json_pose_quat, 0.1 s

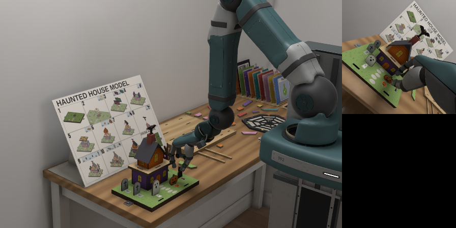R 59 -399 886, -4 -6 -100, 1 -100 6, 0, tips 19 43 124, 21 75 126, 5 37 70. Base. Camera 1275 467 1620, -75 -57 -35, -61 79 3
{"arm": {"position": [0.059, -0.399, 0.886], "rotation": [0.031, 0.999, 0.005, -0.019], "gripper": 0.000, "thumb": [0.019, 0.043, 0.124], "index": [0.021, 0.075, 0.126], "middle": [0.005, 0.037, 0.070]}, "base": [0.000, 0.000, 0.000]}

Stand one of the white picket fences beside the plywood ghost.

{"arm": {"rotation": [0.031, 0.999, 0.004, -0.020], "thumb": [0.020, 0.044, 0.123], "middle": [0.005, 0.037, 0.071]}, "base": [-0.017, 0.000, 0.000]}
